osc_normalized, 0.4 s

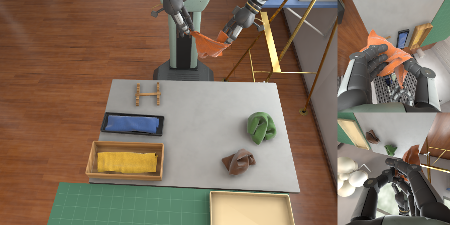R 604 16 1208, 32 49 -81, -93 0 -37, 0, tips 0 -1 144, 23 -7 143, 0 13 149, -23 -4 143. L 589 183 1143, 28 -53 -80, 93 -7 36, 26, tips 0 23 145, 23 -21 147, 0 -21 146, -23 -22 146. Base. Camera 1421 11 1870, -54 -6 -84, -5 100 -4

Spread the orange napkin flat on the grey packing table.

[0.000, 0.000, 0.000, 0.000, 0.000, 0.000, 1.00, 0.000, 0.000, 0.000, 0.000, 0.000, 0.000, 0.000, 0.000, 0.000, 0.000, 0.000, 0.000, -0.002, 0.050, 0.026, 0.000, 0.000, 0.000, 0.38, 0.000, 0.032, 0.000, 0.000, -0.024, 0.000, 0.000, -0.024, 0.000, 0.000, -0.030, 0.000, 0.000, 0.000, 0.000]
